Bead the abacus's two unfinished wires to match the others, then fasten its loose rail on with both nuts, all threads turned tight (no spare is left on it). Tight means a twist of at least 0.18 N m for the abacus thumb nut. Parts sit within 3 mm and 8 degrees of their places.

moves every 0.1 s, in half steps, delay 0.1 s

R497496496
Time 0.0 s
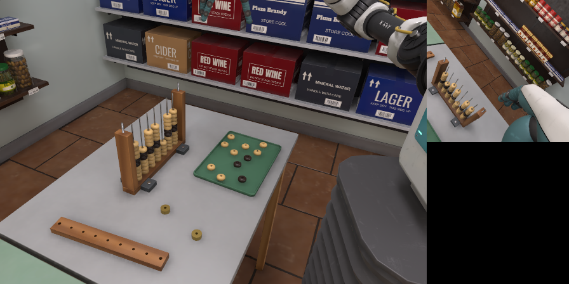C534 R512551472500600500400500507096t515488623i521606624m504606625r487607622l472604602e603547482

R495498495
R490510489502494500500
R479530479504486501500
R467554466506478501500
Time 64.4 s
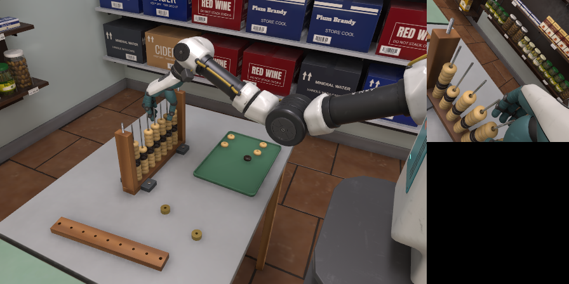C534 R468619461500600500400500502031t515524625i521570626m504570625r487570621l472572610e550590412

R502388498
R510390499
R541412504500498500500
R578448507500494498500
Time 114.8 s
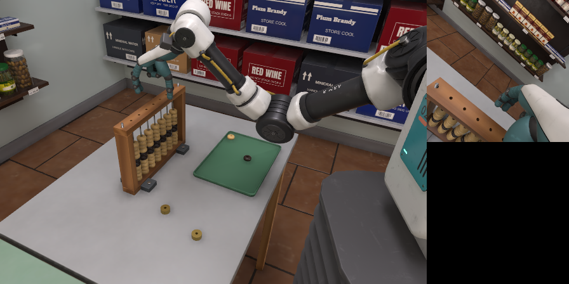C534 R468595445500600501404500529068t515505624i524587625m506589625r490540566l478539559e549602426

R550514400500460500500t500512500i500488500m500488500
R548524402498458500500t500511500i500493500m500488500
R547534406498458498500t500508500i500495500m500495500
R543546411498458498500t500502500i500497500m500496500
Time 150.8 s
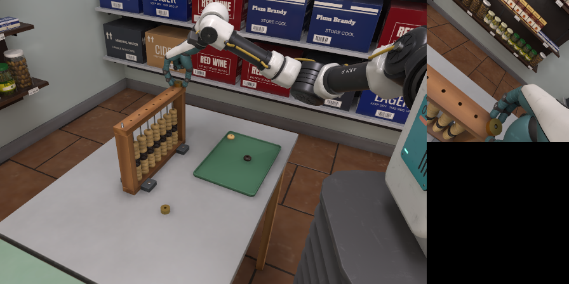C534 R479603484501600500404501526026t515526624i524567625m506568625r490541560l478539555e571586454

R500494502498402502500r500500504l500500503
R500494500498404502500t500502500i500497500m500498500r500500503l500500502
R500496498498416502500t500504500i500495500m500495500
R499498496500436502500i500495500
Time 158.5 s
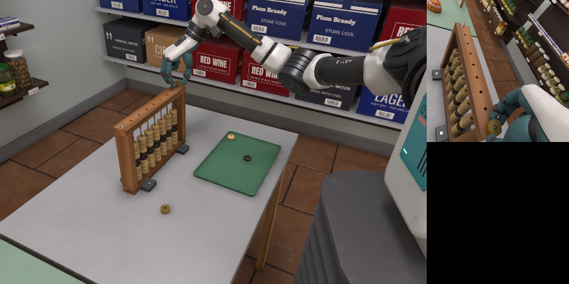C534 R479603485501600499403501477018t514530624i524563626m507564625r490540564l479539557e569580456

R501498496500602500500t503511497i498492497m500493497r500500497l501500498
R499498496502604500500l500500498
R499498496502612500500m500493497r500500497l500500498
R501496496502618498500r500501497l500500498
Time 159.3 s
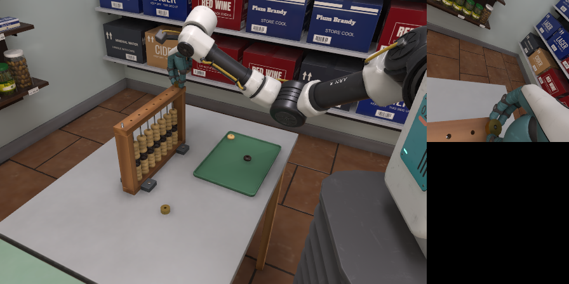C534 R479603485499600498458501591018t514529624i524563625m506563625r490541558l479540553e554596438

R499494494501582496500t500501500i500500501m500499500r500500501l500499501
R501492494500544498500t500498500i500502500m500502500
R501494496500502498500t501497500i500503500m500503500
R504496497500460500500m500501499
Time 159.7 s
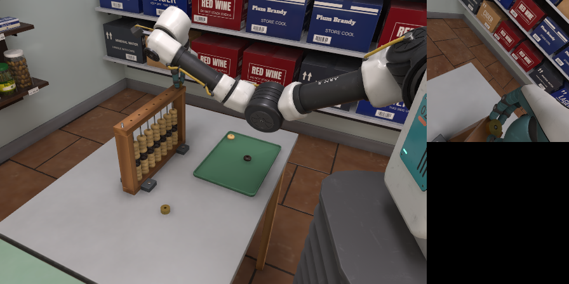C534 R478603485500600499514501599021t513529624i524564626m506565626r490541558l478540553e539591427

R504496497500422500500
R506496499500396502500
R504496499500386502500
R504496499500384502500
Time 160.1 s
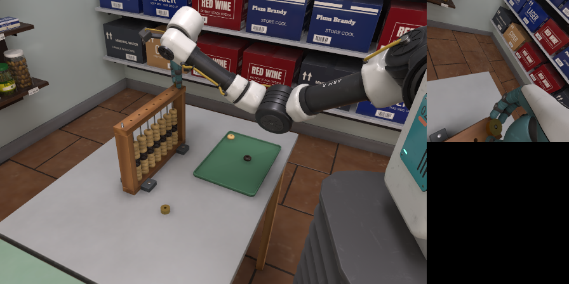C534 R479603484500600499472501596025t514527624i524566625m506567625r490541559l478539553e549595434

R502494498498384500500i500501500m500501500r500500502l500500503
R502494498498386500500l501500504
R502494498498392502500
R502494500496396503500r500500502l501499502
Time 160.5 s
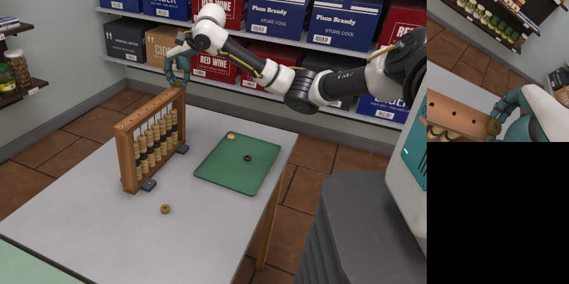C534 R479603484502600500413501549025t514526624i524567625m506567625r490541560l478539556e569589451

R500494500496400503500l500500502
R498494500498404502500t501502501i500496500m500497501r500499505l500500503
R500496498499420504500t501503501i500495500m500496501
R499498496498438502500t500504500i500495500m500496500
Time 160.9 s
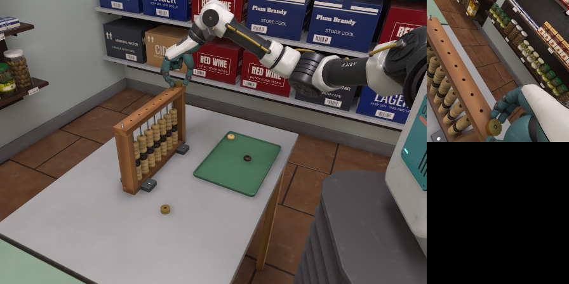C534 R479603485501600500403501478024t515527624i524566626m506566625r490540564l479539559e566579455

R502498498500478502500t500501500i500500499m500494500
R504498497502514500500t500505499i499498499m500498499l500500499
R506498499502552500500t501512497i499495499m500497499r500501498l500500497
R506498497500578498500m500497498r500500497l501500497
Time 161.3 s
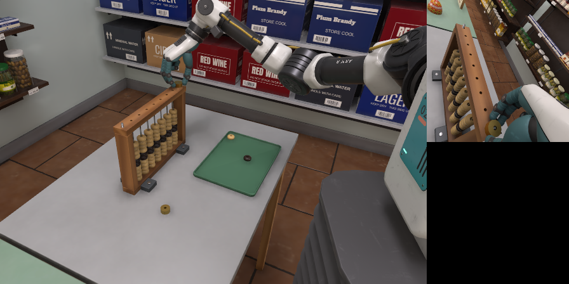C534 R478603485500600499406500465021t515528625i524564625m506563626r490540566l479539560e564579455

R504498497500594500500t501512497i499494499m500495498
R501498496500602500500i499493498m500493497r500500497l501501497
R501498496500606500500t502513496i499492497r500500497
R499498496500608498500l500500498
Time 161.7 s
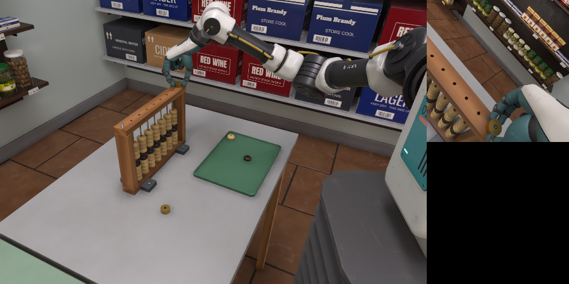C534 R479603485500600499402500521018t514530624i524564626m507564625r491540563l479539556e573584456

R499496496502614498500r500500497l500500498
R499496496502616498500l500500498
R501496496502616498500
R499496496499616496500r499501498l500501498
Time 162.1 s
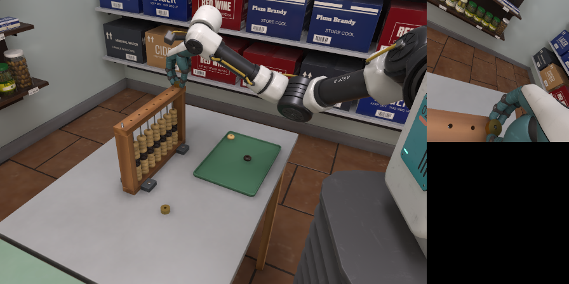C534 R479603485499600499450500586018t514530624i524563625m507564625r491540559l479540553e554596438

R499496494499608496500
R501496494501584496500
R501496494502554498500t504514496r500501499l500501499
R501496494502526498500
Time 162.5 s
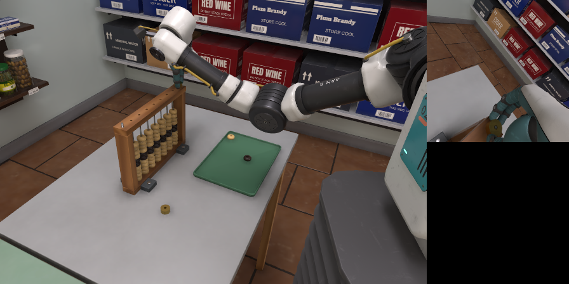C534 R478603485500600499507501600018t514530624i524562625m507564625r490541557l479541551e541592428

hold
Rr500501499
R501496496498500500500
hold
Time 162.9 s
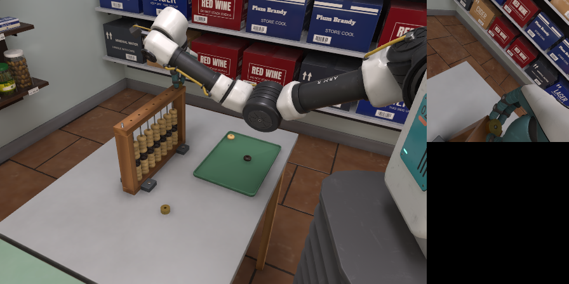C534 R479603485500600500519500598018t515530624i524563625m507564625r490542556l478542551e538590426

hold
R499494496t503511497r500501500
R499492496500496500500t501505499i499497499m500497499
R501492494500484500500t500499500i500501500m500501500r500499500
R501494496500464500500t500498500i500503500m500503500r500499500
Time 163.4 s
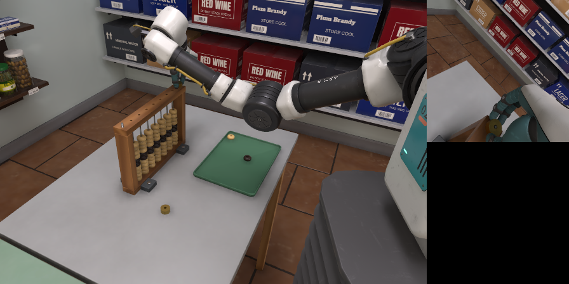C534 R479603485500600499519501598019t515530624i524563625m507564625r490543556l478542551e538590426

R502494498500428500500t500497500i500503500m500503500
R502496498500398500500t500497500
R506496499500382502500
R506496499500378502500r500499502l500499501
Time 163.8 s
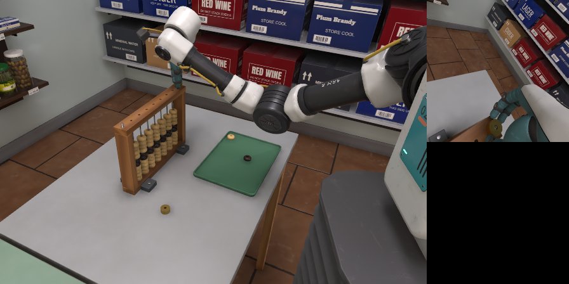C534 R478603484501600500478500597025t515527624i524567625m507568626r490542556l478542551e548595432

R504494499498378502500t500499500r500499506l500498505
R502494498498380500500i500501500l500499504
R502494498498388500500l501498504
R502494498498396502500r500500502l501499504
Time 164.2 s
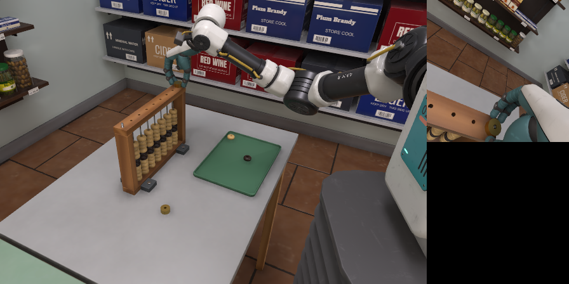C534 R479603485501600500414501551027t515526624i524567625m507568626r490541561l478540555e568589450

R500494500498408502500r500500502l501499504
R500494500498430502500r500500502
R500496498498454502500r500500502
R502496498498478502500r500500502
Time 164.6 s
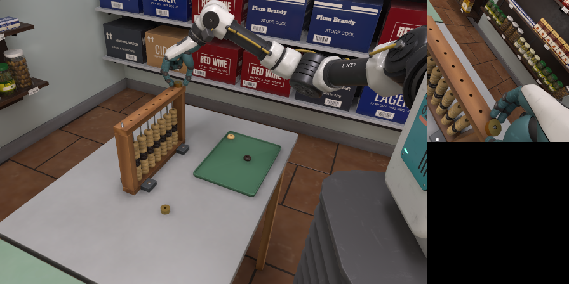C534 R479603485501600500401501489027t515526624i524568625m507568626r490541564l479539559e569581456

hold
hold
hold
hold
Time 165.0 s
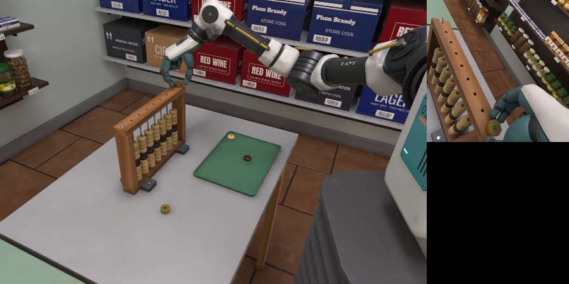C534 R479603485500600499401500483027t515526624i524568625m507568626r490541566l479539559e569580456

hold
R504500497
R504502499t500505500i500495500m499494500
Rt500510500i500490500
Rt500506500i500495500m500494500
Rt500502499i499499499m500497498
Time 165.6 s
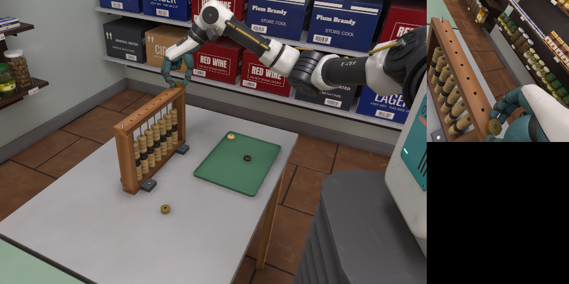C534 R479603485500600500401500483021t515529624i524565626m506565626r490541566l479539559e570580456

Rt501512496i498495498m500493497r500500498l500501499
Rt502522492i498490496m499489495r500500497l500500497
R504498497500502500500t503524491i498488496m499488495l501500497
R502496498500516500500i498487496m499487495r500500497l501500497
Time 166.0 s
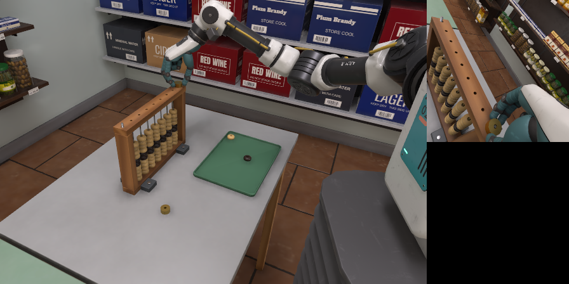C534 R479603485500600499401500483019t515530624i524564625m506564625r490541564l479539558e569580456

R502496498502532500500r500500497
R502496498502542500500m500488495l500500498
R502496498500544500500r499500497l500500498
R502496498500544500500
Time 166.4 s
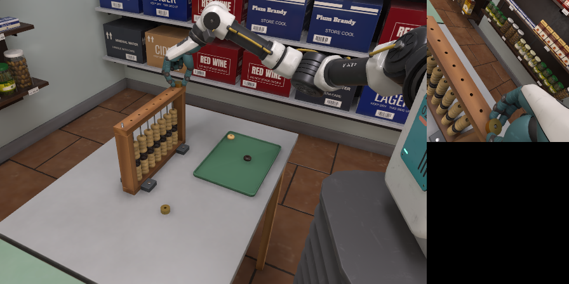C534 R479603485500600500400500500017t515531624i524564625m505563625r491540561l479539555e572581457

R502496498500544500500r500501497l500501498
R502496498500544498500
R502496498500542498500
R502498498500542498500r500501499l500501499
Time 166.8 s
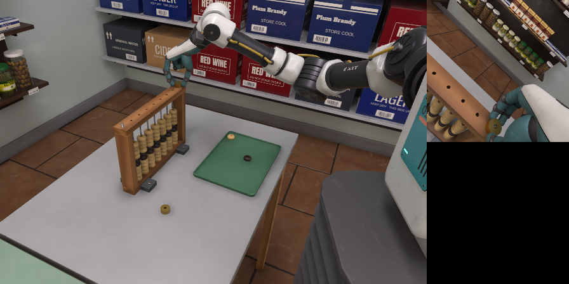C534 R479603485500600499404500528017t515531624i524563625m506563625r490541558l479540552e573585455

R502498498502544500500
R502498498502544500500
R502496498502544500500t504523492r499501499l500501499
R502496498500544498500
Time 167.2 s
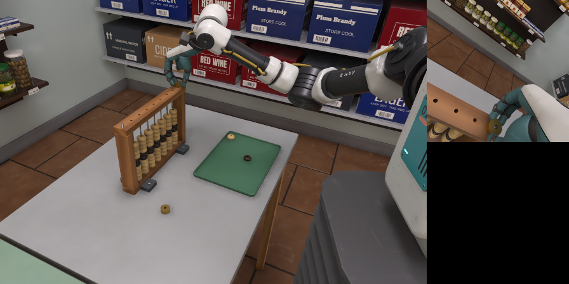C534 R479603484500600500418500557017t512531623i524562625m506563625r490542557l478541551e568591449

R502496498500544498500
R504496497500544498500t509523492
R504496497502542500500
R504496499502532500500
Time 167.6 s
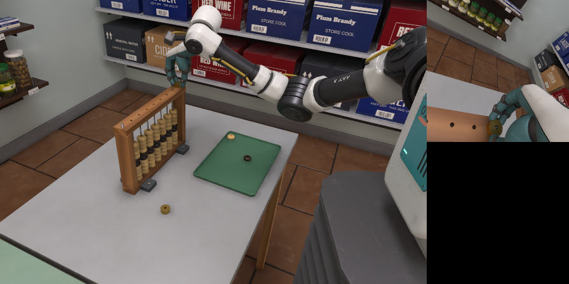C534 R478603484500600499438501578016t510531623i524561625m506564625r490543556l478542551e560595442

R504496499500524500500t511523492m499487495
R504496499500518498500
R504496497500496500500t513523492
hold
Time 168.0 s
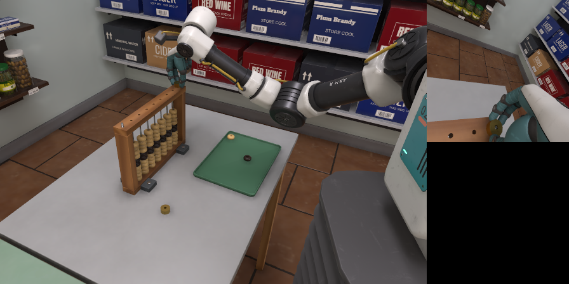C534 R478603484500600500450500586016t510531623i524561625m506564625r490543556l478542551e557596439

hold
hold
R502496498
Rt508516495i498493498m500491497
R502494498t502504499i499498499m500498499
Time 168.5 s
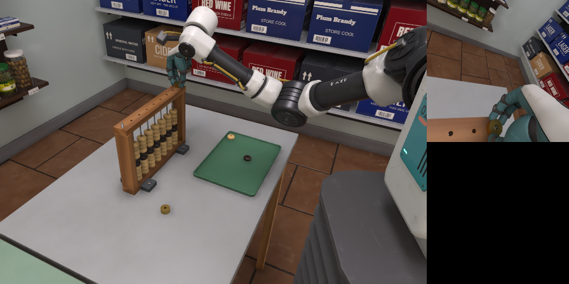C534 R478603484500600500446500584016t512531624i525561625m505564625r490543556l478542551e558595440

Rt500499500i500502500m500501500
Rt500497500i500504500m500503500
R504494497502496500500t501496500i500504500m500504500
R504494497502480500500i500503500
R502494498500470500500
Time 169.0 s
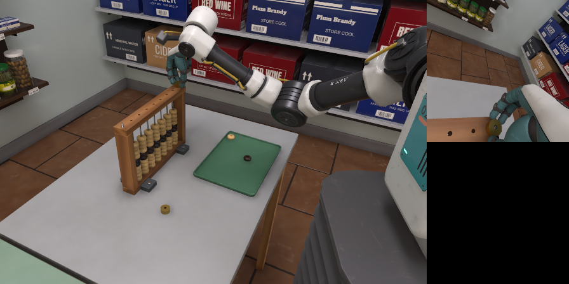C534 R479603484500600500445500584023t511528624i525566625m505567625r490543556l478542551e558595440

R502496500500476500500t502498500i500502500r500498503l500499501
R502496498500484500500r500498506l501498505
R502496498500478500500t502499501i499501501m501500500r500499505l500498504
R501496496500470500500r500500503l501499506
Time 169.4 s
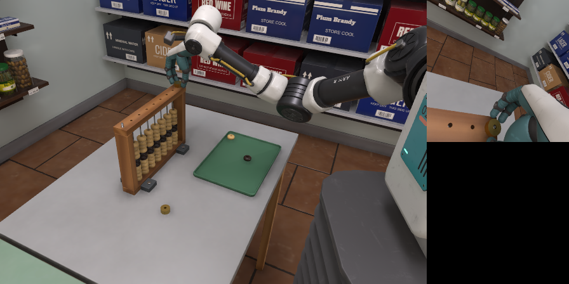C534 R479603485500600500432500573028t513525624i525568625m505569626r490541560l478540554e563593445

R502496498500478502500i499500500r500500502
R502496498500490502500t501500500r500500502l501500504
Rr500500502l500500502
Rr500500502
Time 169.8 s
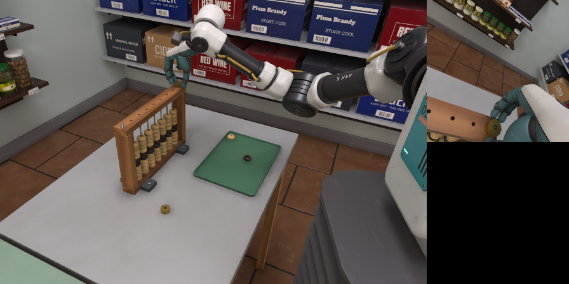C534 R479603485500600501423500564029t514525625i524568625m506569626r490541563l479539558e566592448

R502496498t500501500m500499500r500499503
Ri500499500r500500502
R504498497r500500501
R504500497t500502500i500498500m500497500
Rt500505500i500491500m500495500
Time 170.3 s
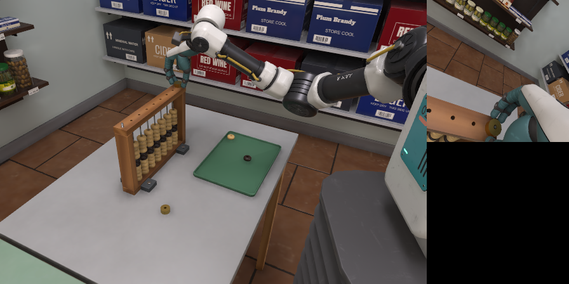C534 R479603484500600500423500564027t515526624i523568625m506568625r490540566l478539559e566592448

Ri500496500m500495500
Rt500505500i500500499m500495500
Rt500503499i500497499m500498499
Rt501509498i499494499m500496498r500500498l501500499
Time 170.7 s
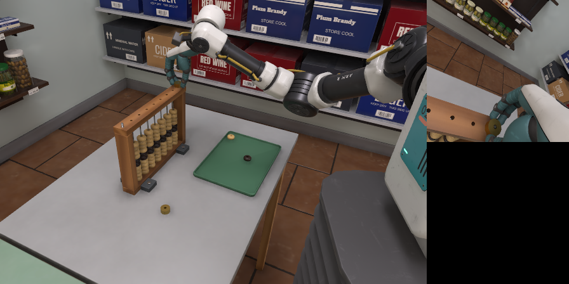C534 R479603485500600501423499564021t515529625i524565625m506564626r490540566l478539559e567592448

Rt501510497i499492499m500495498r500500497l501500498
R502498498500512500500t501511497m500494498r500500497l501500497
R502498498500528500500t501512497i499492498m499493498r500500497
R501498496500540500500t501513496m499493497l500500498
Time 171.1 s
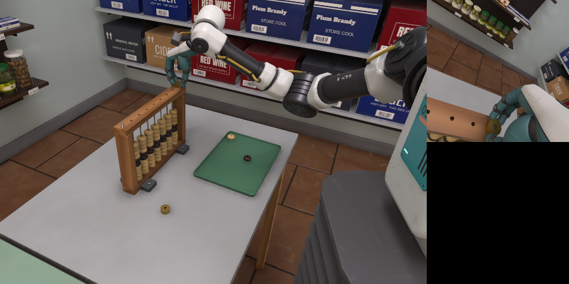C534 R479603485500600500426499567018t514530624i524564626m507564625r490540563l479540557e566592447

R501498496500544500500t503514496i499492498m499492497r500501498l500501498
R502498498500544498500t504515496i498491498r500501498
R502498498500544498500t506515495i498491497m500491496
R504498497500544498500t507517495m500490496r500501498l500500499
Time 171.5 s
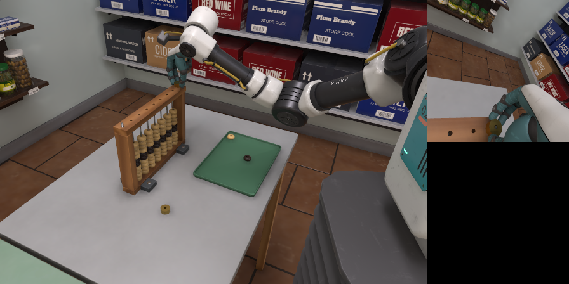C534 R478603484500600500451500587017t510531624i524562626m506564626r490541560l479541555e556596439

R504498497500544500500t509518494
R504496497500536500500t511519494i498492497m499488495l500500499
R506496497502526500500t512520493i497491497
R506496497502520498500t513521493m499487495r500501499l500500499
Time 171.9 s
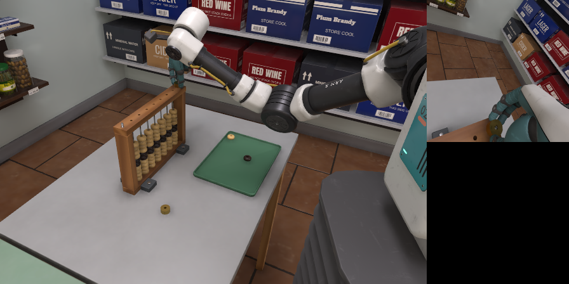C534 R478603484499600500471500596016t509531623i525561625m506564625r490542559l478541554e551596434

R504496497500518498500t514522493i497489497
R501496496500516500500t513523492i497486495l500501499
R499496496500514500500
R499498496500516500500t514525491i497485495m500488495r500500499l501501499
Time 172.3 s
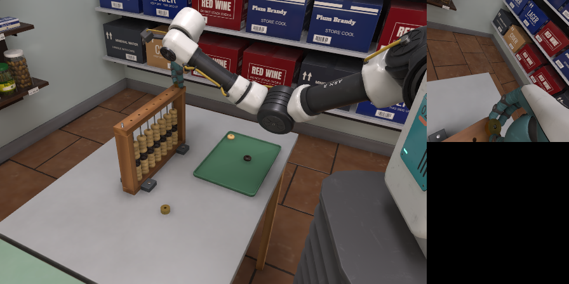C534 R479603485500600501482499598015t509532623i525562625m506562625r490543558l478541553e547596432

R501496496500516500500t515526489m500487494
R501496496500516500500t516527489i496484494r500500498
R499496496500516500500t516528489m499486494l500500499
R499496496498516500500
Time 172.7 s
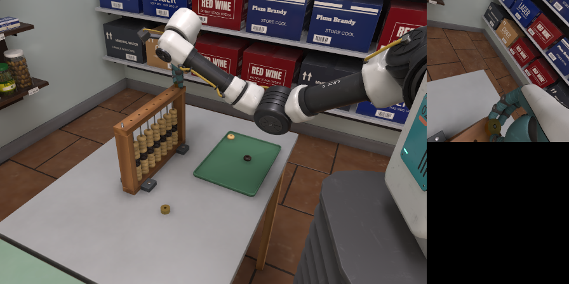C534 R479603485500600501491499600015t509532623i525562625m507563625r490542557l479542552e545595430

R499496496498516500500t517528488r499501499
R501496496500512500500
hold
hold
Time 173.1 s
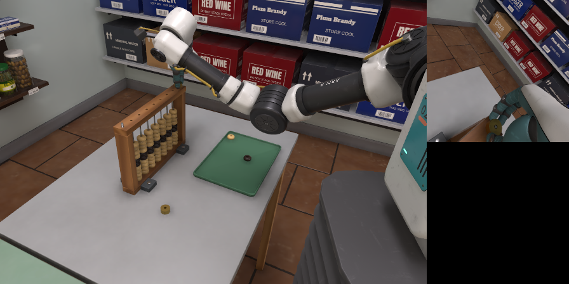C534 R479603484500600501499499600016t515531624i524562625m506564625r490543556l478542551e543594428

R502496498t511526490i497485495m499486494
R502494498498502500500t505512497i499493498m500493498
Rt500499500i500501500m500501500
R502494498498498500500t499497500i500502500m501503500
R502494498500484500500t499496500i499504500m500505500
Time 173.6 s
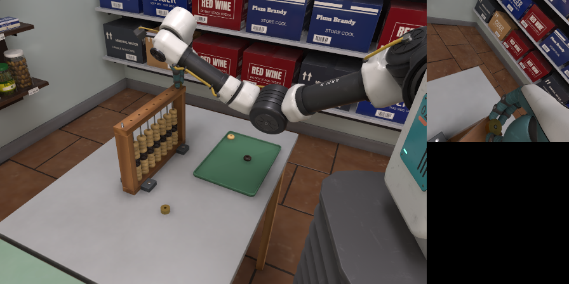C534 R479603484500600500499500600019t515530624i525564626m506565626r489543556l478542551e542593429

R504496499500464500500t500494500i499505500m500505500r500499502l500499501
R504496499500434502500t500496500r500498506l500499503
R506496501500410502500m500501500r500499504l500499503
R506494499500416502500r501497504l501499506
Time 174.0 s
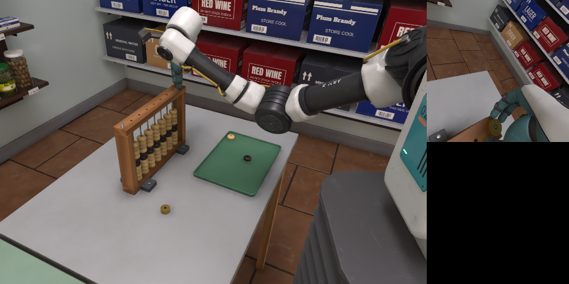C534 R479603485500600500470500595030t514525624i524569626m506570626r490541560l478541553e553596436

R504494497500438500500m500499499r501498504
R499496494500468500500l501499504
Ri500499500r500500502
Rr500500502
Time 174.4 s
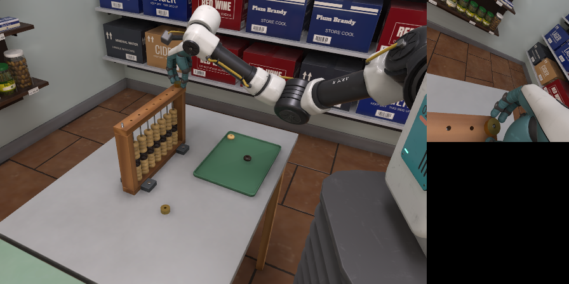C534 R479603485500600500438500579030t514524624i524569626m506569625r491539564l479540558e560595443

Rl500500501
Rr499501501
R504496499
Ri500499499
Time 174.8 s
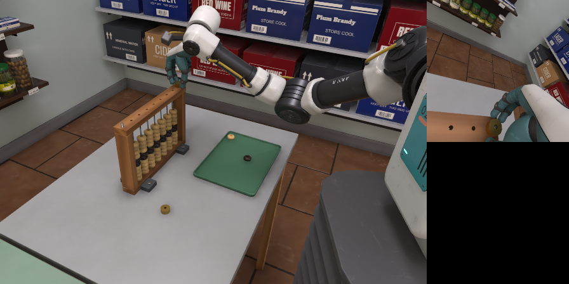C534 R479603484500600500437500578029t514524624i523568626m506569625r490539566l479539560e561595443

R502496500t501505499i500497499m500498500l500500499
R502498500t501504500i500495500m500496500l501500500
Rt500508500i500493500m500492500
Rt501508498i500497499m500497499r500500499l500500499
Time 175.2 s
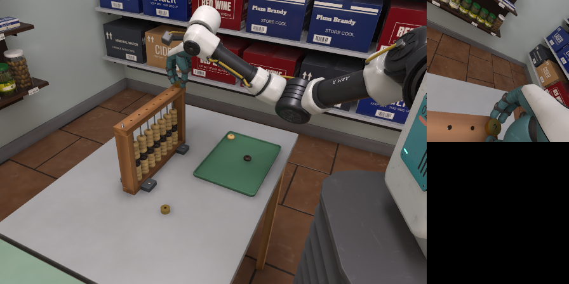C534 R479603485500600500438500578023t515528624i524565625m506566625r490540566l479539559e561594443

Rt502516495i499493497m500495497r500500497l500500497
Rt503525490i498488495m500491495
Rr500500497l501500497
R502496498500502500500t502525490i498486495m500490496r500500497
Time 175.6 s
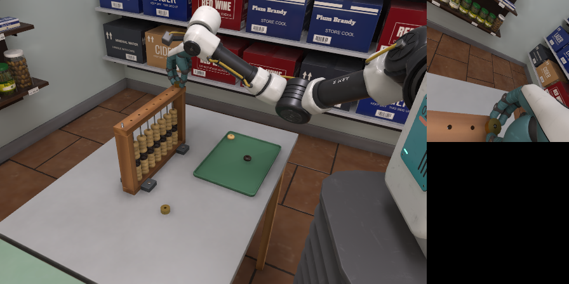C534 R479603485500600500438500578018t516531623i524564625m506563624r490540563l479539557e561595443

R502496498500516500500i498486496l501501498
R500496498500530500500r500501497l500501498
R500496498500540500500t502518494i498490497m499493498l500500498
R502496498500544500500t503517495r500501497l500500498
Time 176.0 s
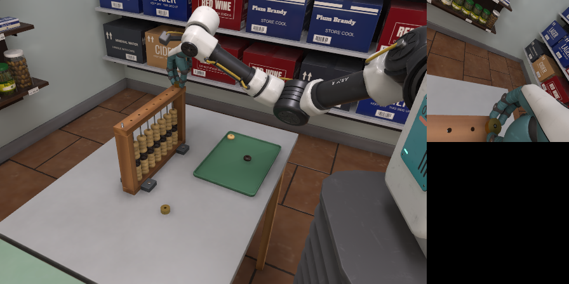C534 R479603485500600500445500584017t514531623i524564625m507563624r490540560l479540555e558595441

R502496500500544500500t505520493i498490497m499491497l500501498
R502496500500544500500t507523492i498489497m500489496r500501498l500501498
R504496497500544500500t509526490i497488496m500488495
R502496498502544500500t510526490r500501499l500501499
